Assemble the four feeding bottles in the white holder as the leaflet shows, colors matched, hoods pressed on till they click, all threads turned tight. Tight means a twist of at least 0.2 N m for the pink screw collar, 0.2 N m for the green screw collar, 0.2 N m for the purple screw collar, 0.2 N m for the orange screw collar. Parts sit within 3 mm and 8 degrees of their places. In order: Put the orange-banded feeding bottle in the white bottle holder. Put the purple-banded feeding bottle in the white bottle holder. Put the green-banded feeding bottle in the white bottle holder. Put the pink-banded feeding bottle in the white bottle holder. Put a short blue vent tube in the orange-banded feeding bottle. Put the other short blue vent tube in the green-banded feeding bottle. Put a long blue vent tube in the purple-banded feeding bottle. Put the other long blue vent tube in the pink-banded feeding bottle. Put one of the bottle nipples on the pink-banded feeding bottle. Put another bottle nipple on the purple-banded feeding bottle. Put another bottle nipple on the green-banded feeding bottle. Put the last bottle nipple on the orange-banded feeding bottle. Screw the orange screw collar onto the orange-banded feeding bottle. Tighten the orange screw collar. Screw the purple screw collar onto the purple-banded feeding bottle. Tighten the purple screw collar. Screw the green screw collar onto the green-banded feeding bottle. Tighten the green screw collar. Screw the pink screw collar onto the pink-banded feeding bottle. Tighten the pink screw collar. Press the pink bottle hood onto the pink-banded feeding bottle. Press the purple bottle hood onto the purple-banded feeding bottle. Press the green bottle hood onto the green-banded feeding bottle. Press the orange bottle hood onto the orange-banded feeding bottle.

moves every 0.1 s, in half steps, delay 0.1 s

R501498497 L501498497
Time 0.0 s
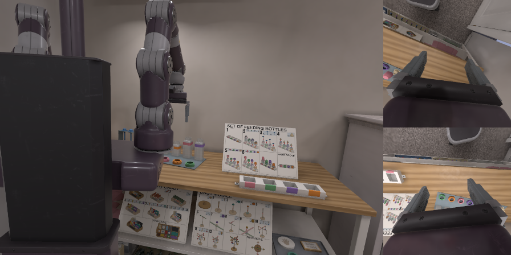C511 R485541484500600501400500497094e475449424 L337546491500600500400500496094e365453438

R501494497 L501494497
R501484497e500484500 L502484499e500484500
R501468497e501468502 L502468499e498468501
R501456497e500456500 L499454498e500456500
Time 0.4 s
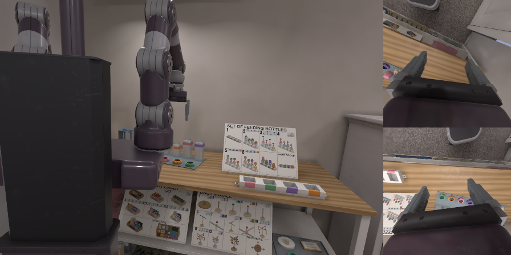C511 R485538483500600501400500497094e475448424 L338543491500600500400500496094e365452438

R501446497e500456496 L501444497e502454496
R501446497e500456496 L501444497e502454496
R500452500e500456500 L501452497e500456500
R500456500e501456502 L501456497e500458500
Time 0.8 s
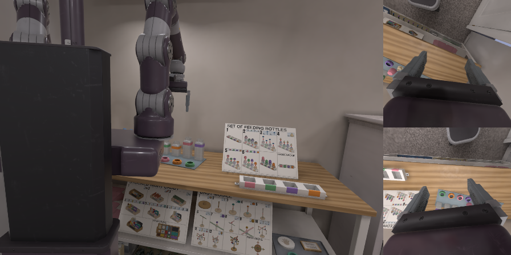C511 R485527483500600501400500497094e475438423 L337532491500600500400500496094e365442437

R500458500e500458500 L502458499e500458500
R501458497e500458500 L502458499e500458500
R501456497e500458500 L501458497e500458500
R501458497e500458500 L499456498e500458500
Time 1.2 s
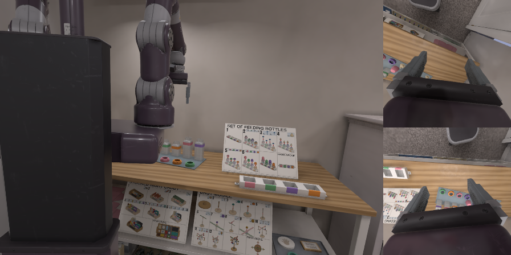C511 R485518483500600501400500497094e475429424 L338524491500600500400500496094e365433437

R501462497e501458502 L501462497e499460503
R502474499e501462506 L501474497e497464507
R502488499e501480506 L501488497
L500496500
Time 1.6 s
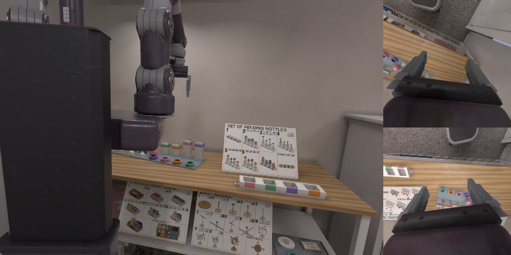C511 R485512483500600501400500497094e475421424 L337517491500600500400500496094e365425438

hold
hold
hold
hold
B501500495
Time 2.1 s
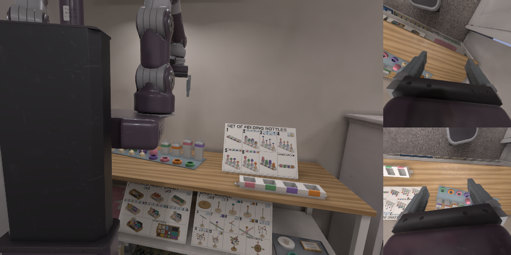C511 R485512484500600501400500497094e475420425 L337517491500600500400500496094e365424438

B502499488
B503499479
B504499471
B506499463
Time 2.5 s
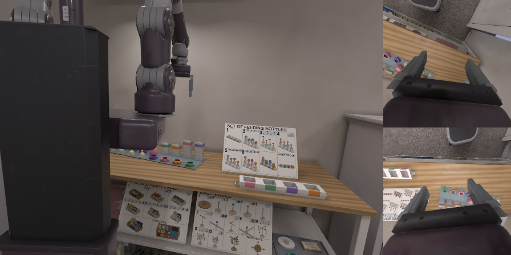C511 R488512482500600501400500500094e476420424 L340517495500600500400500500094e366424441

B507498456
B508497449
B509497442
B510497436
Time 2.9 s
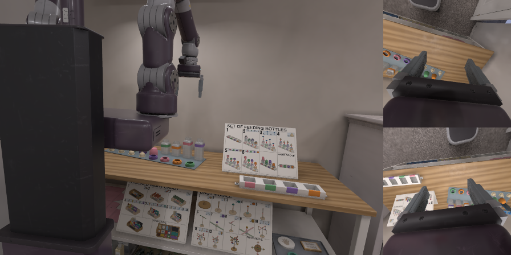C511 R499512477500600501401500512094e479420420 L354517507500600500401500512094e373424451

B511496430
B512496426
B512496422
B513496419
